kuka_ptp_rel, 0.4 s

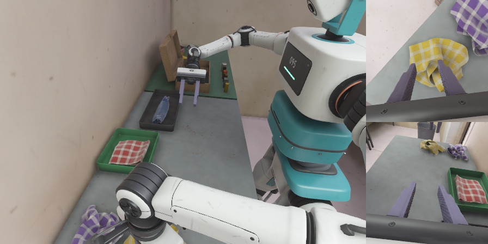R joints 78 63 -93 96 145 -54 -85, 457 -140 177, 0 86 -50, 100 0 0, 50. L joints 95 67 -104 86 -87 81 72, 473 444 111, 0 -1 -100, 80 -60 0, 49. Torso joints 388. Base. Camera 408 623 624, 7 -81 -58, -99 -12 4

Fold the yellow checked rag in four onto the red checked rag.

R: PTP_REL {A1 -0.03, A2 0.01, A3 0.01, A4 -0.05, A5 0.04, A6 -0.03, A7 -0.06}
L: PTP_REL {A1 -5.73, A2 -0.32, A3 -0.96, A4 -5.35, A5 -0.09, A6 -6.19, A7 -7.43}
